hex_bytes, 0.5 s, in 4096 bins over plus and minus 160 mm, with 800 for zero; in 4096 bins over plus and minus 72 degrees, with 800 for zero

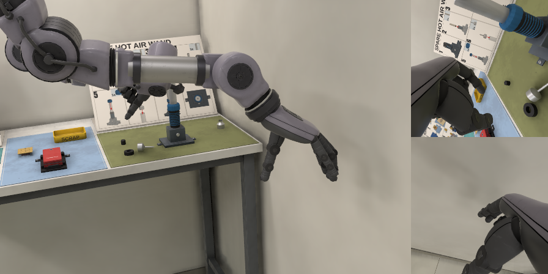R 145 364 895, 0 100 0, 100 0 5, 96, tips 15 -12 123, 26 105 124, 5 106 125, -16 106 122, -40 102 103. L -237 353 1391, -58 81 3, 13 13 -98, 21, tips 15 -21 124, 23 -72 125, 5 -44 74, -11 -40 66, -27 -38 60. Base. Camera 477, -2 30 95, 100 7 0

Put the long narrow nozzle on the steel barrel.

800800800800800800000800800800800800800800800800800800800800800800B7482A9CC7FC7FC7F8C4B800800800800800800800800800800800800800800800800800800
